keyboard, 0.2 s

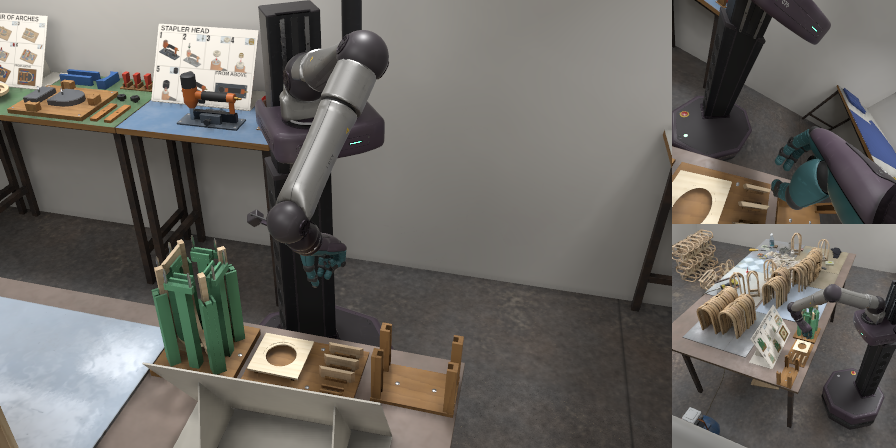R -54 862 1107, 1 100 0, 52 0 85, 19, tips 15 30 125, 24 63 125, 6 64 126, -10 40 66, -22 39 60. Base. Camera 1086, -1 55 83, 100 2 0

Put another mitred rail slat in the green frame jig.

> d24 f49 s2 q7
